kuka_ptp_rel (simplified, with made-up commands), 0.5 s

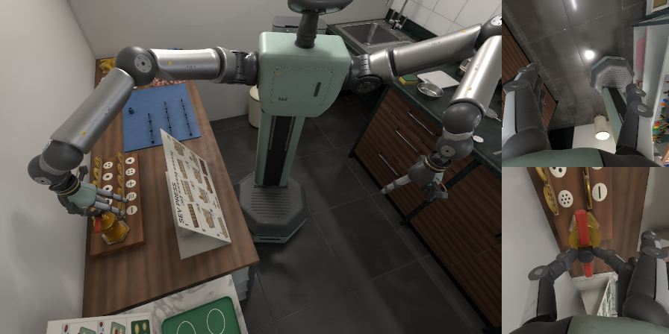R joints -54 134 7 54 -56 52 -8, 536 -653 983, -2 2 -100, -25 97 3, 21, tips 0 -20 144, 23 87 141, 0 19 147, -23 79 145. L joints -23 131 17 122 -59 25 -127, 435 372 1015, 0 0 -100, 0 -100 0, 126, tips 0 76 145, 23 -74 147, 0 -74 147, -23 -74 147. Torso joints 714. Base. Camera 890 -183 1706, -61 2 -79, -2 100 4

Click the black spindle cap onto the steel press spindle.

R: PTP_REL {A1 4.25, A2 1.97, A3 -2.81, A4 0.26, A5 -3.08, A6 2.85, A7 -0.93}
R: GRIP(45.5)
R: SET_thumb({thumb_x 0.0, thumb_y -15.1, thumb_z 0.4})
R: SET_index({index_x 0.0, index_y 11.8, index_z -7.9})
R: SET_middle({middle_x 0.0, middle_y 13.7, middle_z 0.4})
R: SET_ring({ring_x 0.0, ring_y 14.1, ring_z -8.1})
L: PTP_REL {A1 0.22, A2 -0.14, A3 -0.10, A4 0.20, A5 -0.07, A6 -0.08, A7 0.01}
